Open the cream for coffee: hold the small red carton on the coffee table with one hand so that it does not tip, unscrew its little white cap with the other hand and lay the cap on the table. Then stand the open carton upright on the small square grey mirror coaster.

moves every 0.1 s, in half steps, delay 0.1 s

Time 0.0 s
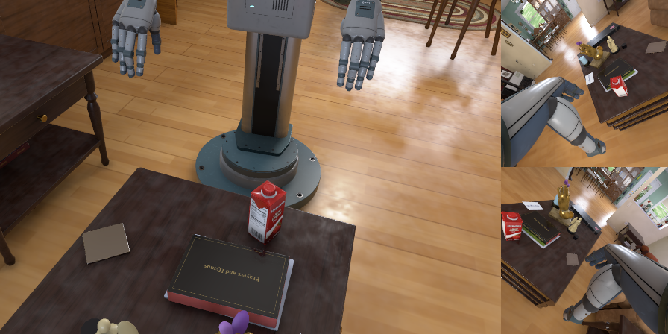C541 R450598449500600500481500402093t515490622i521603619m504605623r487605619l472601598e420535553 L551591433500600500520500598093t515510622i521397619m504395623r487394619l472398598e620538517

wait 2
Li501500500r500508502l500502501
Li502500500m501500500r500536501l501519507
Li502500500m502500500r501558485l504543503
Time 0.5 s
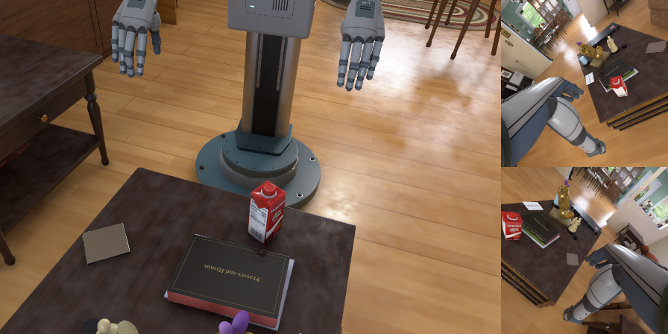C541 R450598449500600500481500402093t515490622i521603619m504605623r487605619l472601598e420535553 L551591433500600500520500598093t515510622i521397619m504395623r487396620l472399599e620538517

Lr503560464l508560482
Lr504538462l509548467
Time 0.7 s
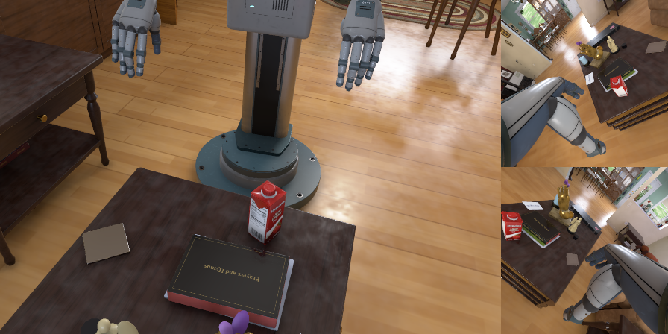C541 R450598449500600500481500402093t515490622i521603619m504605623r487605619l472601598e420535553 L551591433500600500520500598093t515510622i523397619m505395623r487430620l473419605e620538517

Lr503516473l506525473
Lr501502490
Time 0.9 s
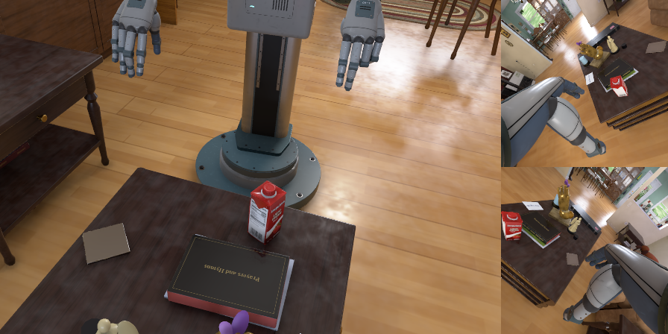C541 R450598449500600500481500402093t515490622i521603619m504605623r487605619l472601598e420535553 L551591433500600500520500598093t515510622i523397619m506395623r490464591l479460588e620538517

Lr500501495l502502494
R500504500 L500504500
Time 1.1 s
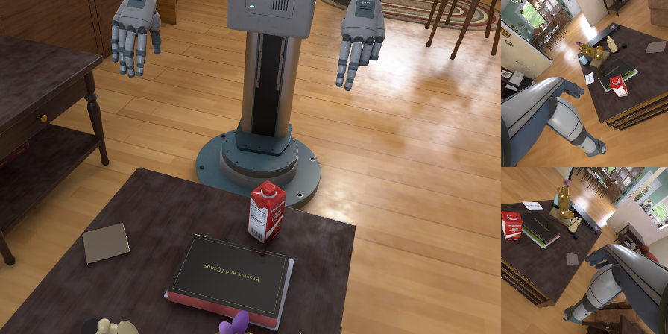C541 R450598449500600500481500402093t515490622i521603619m504605623r487605619l472601598e420535553 L551591433500600500520500598093t515510622i523397619m506395623r491467581l481467575e620538517

R500516500e500516500 L500516500r500501497e500516500
R500532500e500534500 L500532500e500534500
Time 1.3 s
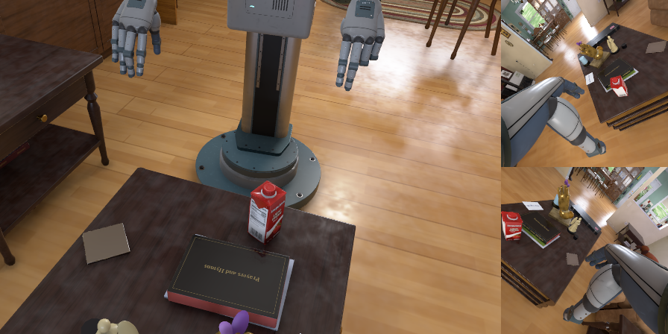C541 R450598449500600500481500402093t515490622i521603619m504605623r487605619l472601598e420535552 L551591433500600500520500598093t515510622i523397619m506395623r491468580l481468572e620538517

R500544500e500542500 L500544500e500542500
R500552500e500542497 L500552500e501544499
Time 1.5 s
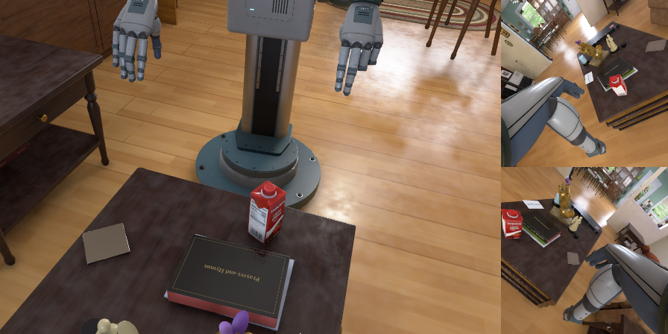C541 R450602450500600500481500402093t515490622i521603619m504605623r487605619l472601598e420539552 L551595433500600500520500598093t515510622i523397619m506395623r491468579l482468571e620542517

R500546500e500540497 L500546500e501542499
R500540500e500540500 L500540500e500540500
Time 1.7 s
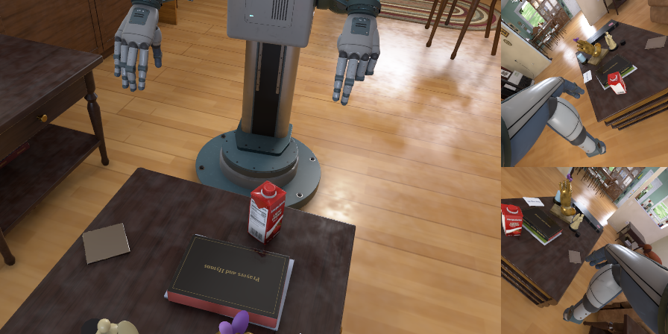C541 R450609450500600500481500402093t515490622i521603619m504605623r487605619l472601598e419546552 L551602433500600500520500598093t515510622i523397619m506395623r491468579l482468571e621549517

R500538500e500540500 L500540500e500540500
R500538500e500540500 L500538500e500540500
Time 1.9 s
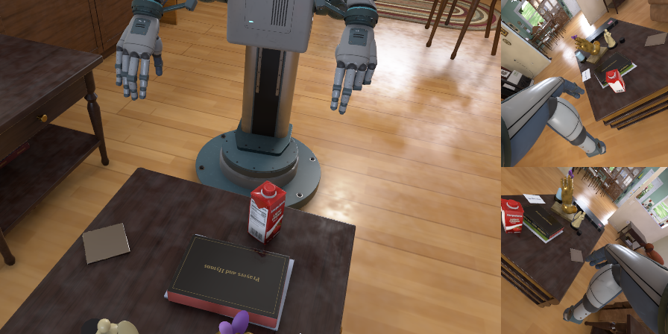C541 R450613450500600500481500402093t515490622i521603619m504605623r487605619l472601598e419550552 L551606433500600500520500598093t515510622i523397619m506395623r491468579l482468571e621554517

R500540500e500540500 L500540500e500540500
R500540500e500540500 L500540500e500540500
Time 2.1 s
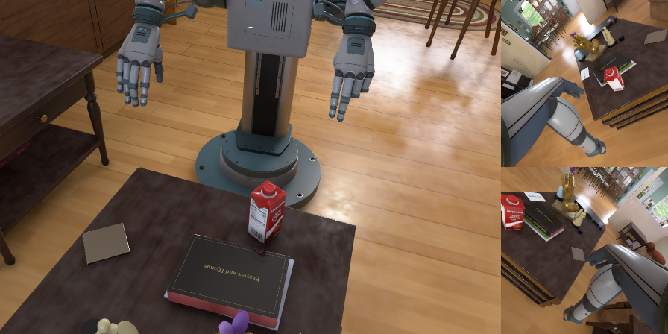C541 R450617450500600500481500402093t515490622i521603619m504605623r487605619l472601598e419552552 L551610433500600500520500598093t515510622i523397619m506395623r491468579l482468571e621556517

R500538500e500540500 L500536500e500538500
R500528500e501538501 L500528500e499536501
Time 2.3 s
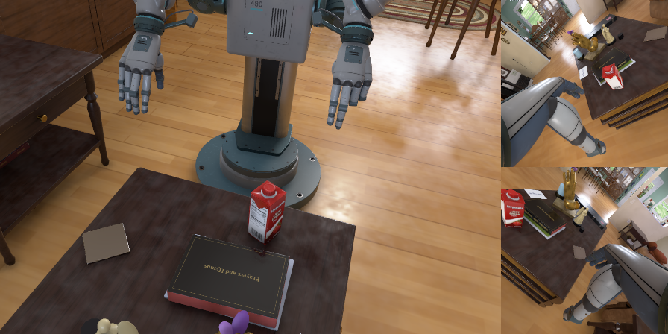C541 R450622450500600500481500402093t515490622i521603619m504605623r487605619l472601598e419559552 L551615433500600500520500598093t515510622i523397619m506395623r491468579l482468571e621562517

R500516500e501526501 L500516500e497524503
Le499508501
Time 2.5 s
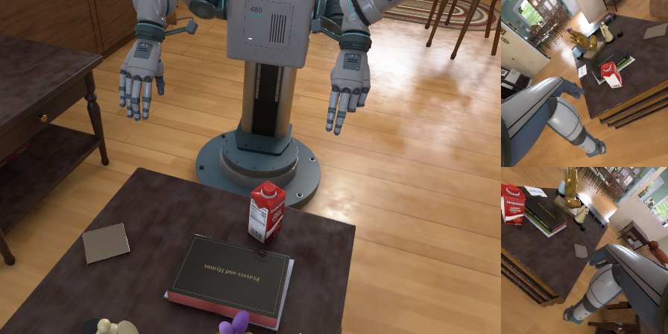C541 R450625449500600500481500402093t515490622i521603619m504605623r487605619l472601598e420562553 L551618433500600501520500598093t515510622i523397619m506395623r491468579l482468571e620565517

hold
hold
